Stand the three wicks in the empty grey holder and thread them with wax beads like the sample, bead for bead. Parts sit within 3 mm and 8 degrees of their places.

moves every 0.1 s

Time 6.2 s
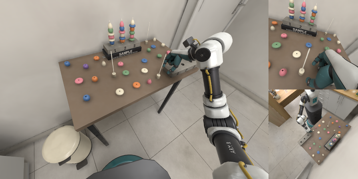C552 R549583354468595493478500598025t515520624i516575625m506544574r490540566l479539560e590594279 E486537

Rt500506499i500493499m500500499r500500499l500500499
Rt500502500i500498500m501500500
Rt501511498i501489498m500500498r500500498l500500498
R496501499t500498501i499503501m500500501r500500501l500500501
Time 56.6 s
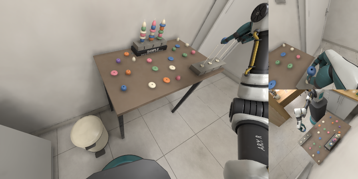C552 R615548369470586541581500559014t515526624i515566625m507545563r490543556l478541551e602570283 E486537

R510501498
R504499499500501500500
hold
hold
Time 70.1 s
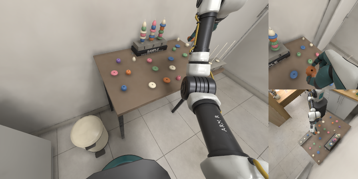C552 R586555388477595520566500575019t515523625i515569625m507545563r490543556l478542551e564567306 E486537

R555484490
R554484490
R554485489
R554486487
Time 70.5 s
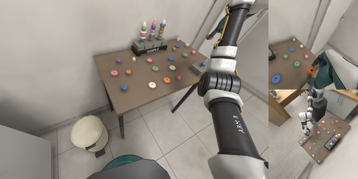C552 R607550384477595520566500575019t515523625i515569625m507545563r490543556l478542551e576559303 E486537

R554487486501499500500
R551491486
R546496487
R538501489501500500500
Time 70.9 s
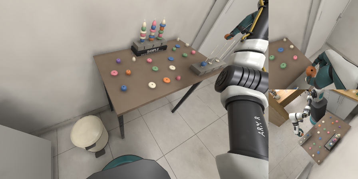C552 R628547379476595520566500576019t515523625i515569625m507545563r490543556l478542551e585550299 E486537

R527504492
R517504495501500500500
R508503497
hold
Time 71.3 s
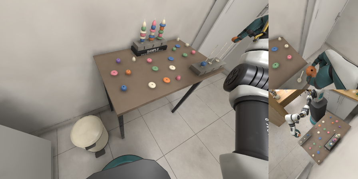C552 R636549377475595521565500576019t515523625i515569625m507545563r490543556l478542551e588547297 E486537

hold
hold
hold
hold
R497499498
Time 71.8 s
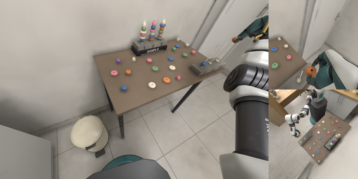C552 R637549377476595521565500576019t515523625i515569625m507545563r490543556l478542551e589547297 E486537

hold
hold
R499498498500500501500
hold
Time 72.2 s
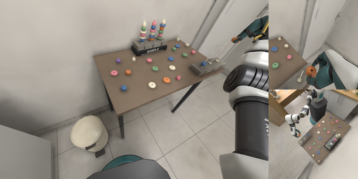C552 R636549377475595521565500576019t515523625i515569625m507545563r490543556l478542551e589548297 E486537

hold
R492498502
R487499507
R485502509
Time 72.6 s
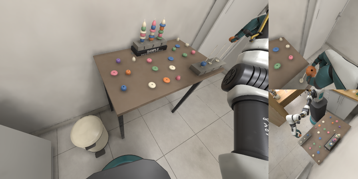C552 R633550380475594521565500576019t515523625i515569625m507545563r490543556l478542551e587548298 E486537

R488504507
R492506503
R496507500
R499510498
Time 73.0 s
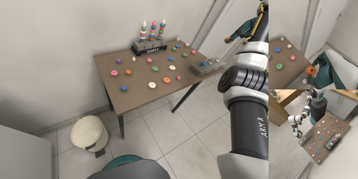C552 R631553381475595521565500576019t515523625i515569625m507545563r490543556l478542551e586550299 E486537

R500516497
R499524498
R499533498t500512497
R499540498
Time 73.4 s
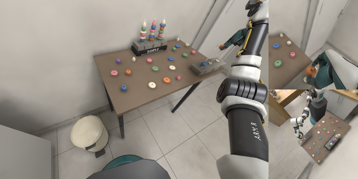C552 R631564381475595521565500576019t515523624i515569625m507545563r490543556l478542551e590560296 E486537

R499543498
R499542498
R499539498
R499530498
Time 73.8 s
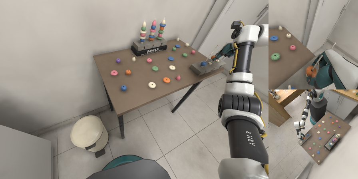C552 R631581381475595521565500576019t514523624i515569625m507545563r490543556l478542551e595572288 E486537

R499521498
R499510499
R499504499
hold
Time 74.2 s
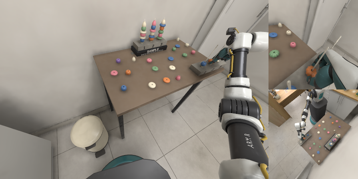C552 R631586382475594521565500576019t514523624i515569625m507545563r490543556l478542551e596575286 E486537

R499499498
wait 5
R500497498
hold
hold
Rt502513497i502489498
hold
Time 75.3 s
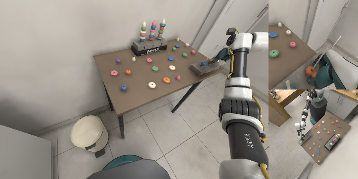C552 R631586381475594521565500576019t514523624i515569625m507545563r490543556l478542551e596575286 E486537

hold
Rt501507499i500495500
Rt501494502i500508502m500499503r500500502l500500501
Rt500479502i499525501m500498507r500500503l501499503
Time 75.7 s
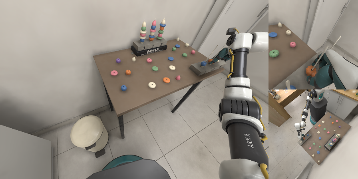C552 R631586381475594521565500576020t515523625i515572627m507545563r490543556l478542551e596575286 E486537

Rt500469500i500529499m499500508r500498507
Rt500473498i500523497m499500506r500498507l500499504
Rt500482497i500513497m500500505l500499503
Ri500507498r500499503l501498504
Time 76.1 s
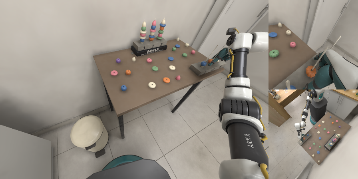C552 R631586381475594521565500576066t515492624i515602625m506544572r490541564l478540555e596575286 E486537

Rr500500502
Rm500500501r500500502l501499502
Rr500500501l500500502
R499496498t500510502i500495502
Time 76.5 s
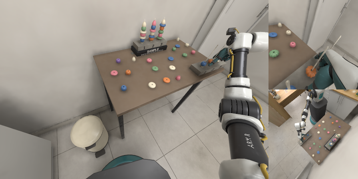C552 R631586381475594521565500576071t515488623i515605624m506543574r490540566l479538558e596575286 E486537

R499487498t500516500i500489501
R499476498t500515498i500489501
R499467498t500511494i500488496
R499462497500499499500t500511488i500488489
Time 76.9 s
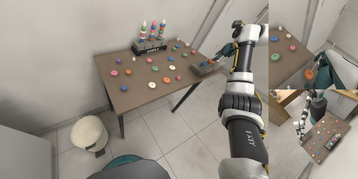C552 R631577381475594521565500576044t515507620i515589623m506543574r490540566l479539559e595571289 E486537

R499459496t501510486i501487484
R498457495500499500500t500505498i500496498m500500499r500500499l500501500
R498455493500498500500t500500498i500499495m499500500r500499500
R497453492501497500500t500500498i500500499m499500500r500499500
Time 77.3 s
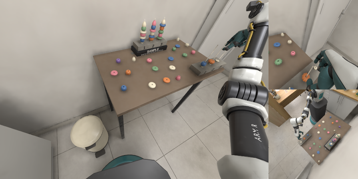C552 R631561380475595521564500577033t516514613i515580613m506543574r490540566l478539559e591561294 E486537

R496453488501496500500t500504495i501495496m500500499r500500499l501500499
R495456484500495500500t500501496i501498495m501500500r500501500l501500500
R493466481500493500500t500499501i500499499
R489477481500491500500t500501501i500498499m500500499r500500499l500500499
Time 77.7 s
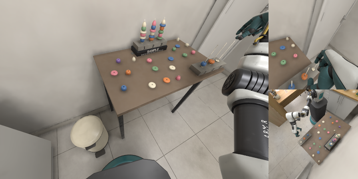C552 R629546374473594519557500582031t516515609i516578609m507543574r490540566l479539559e590551297 E486537

R485492480500490500500t500500499i500501499m500500501r500500501l500500501
R480501480500489500500t500500497
R473509484500488500500m500500501r500500501
R465512489500487500500
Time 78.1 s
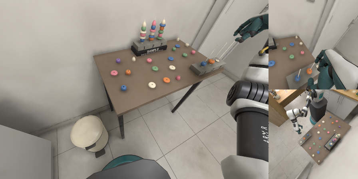C552 R620547368471595515544499590030t516515607i516579608m506543574r490540566l479539560e595558291 E486537

R455515495500487500500
R447517499500487500500
R442518501500486501500
R442519500500487501500
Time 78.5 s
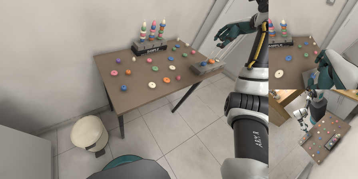C552 R600554368469595509527499596031t516515607i516579608m506543574r490540566l479539560e597568287 E486537

R443520497500487501500
R445522492500487501500
R447523486500487502500
R450524481500487503500
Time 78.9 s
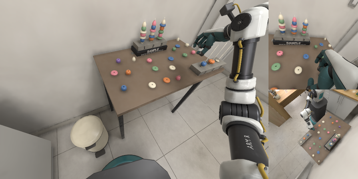C552 R579564364467594504511499599031t516515607i516579608m506543574r490540566l479539560e597577284 E486537

R453525477500487503500
R453527474500487503500
R455527473500487503500
R455527472499487503500
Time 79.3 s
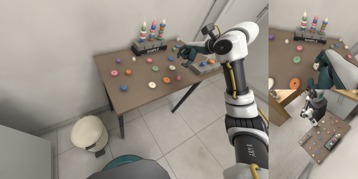C552 R563573356464593499495499600031t516515607i516579608m506543574r490540566l479539560e602582275 E486537

R456526471499487503500
R457526471499488504500
R460524473499488504500
R464521476499489503500
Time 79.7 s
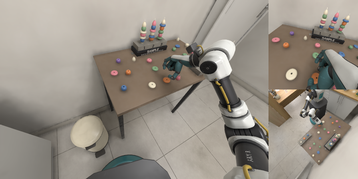C552 R544585344461591490476500597031t516515607i516579608m506543574r490540566l479539560e604588269 E486537

R471516482500492502500
R479511487500494502500
R488505492
R494501495500498501500
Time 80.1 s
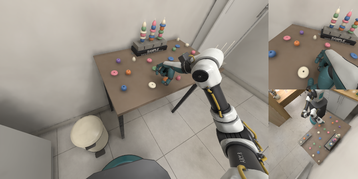C552 R537590339460591487470500595031t516515607i516579608m506543574r490540566l479539560e600595267 E486537

R497500498500499500500
hold
hold
hold
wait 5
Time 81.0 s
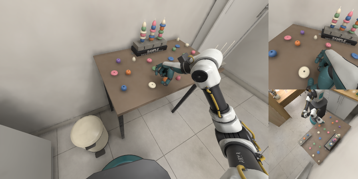C552 R537590339460591487469500595031t516515607i516579608m506543574r490540566l479539560e599595268 E486537

R493505497
R486512495
R483519494
R485520494
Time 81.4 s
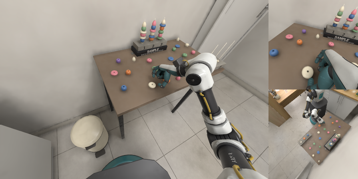C552 R533594338460591487469500595031t516515607i516579608m506543574r490540566l479539560e593602267 E486537

R489518495
R493514497
R496508498
R498504499
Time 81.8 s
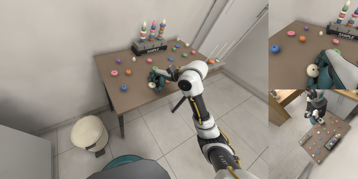C552 R530601337460591487469500595031t516515607i516579608m506543574r490540566l479539560e587609265 E486537

hold
hold
hold
Rt501505500i501495500
hold
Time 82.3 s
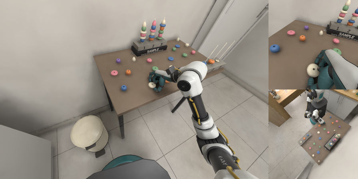C552 R530602337460591487469500595027t516517607i517576608m506543574r490540566l479539560e586609265 E486537

Ri501495500
Rt500504500i500495500
Ri500495500
Rt500499499i500499499
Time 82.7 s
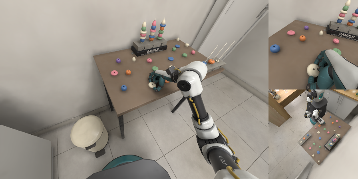C552 R530602337460591487469500595022t516520607i517572608m506543574r490540566l479539560e586609265 E486537

Rt500501498i500497498m500500498r500500498l500500498
Rt500504498i500495498m500500497r500500497
R502494501500501500500t501506499m500500497r500500497l501500497
R507488504500502499500t500506499i501493498m500500497r500500497
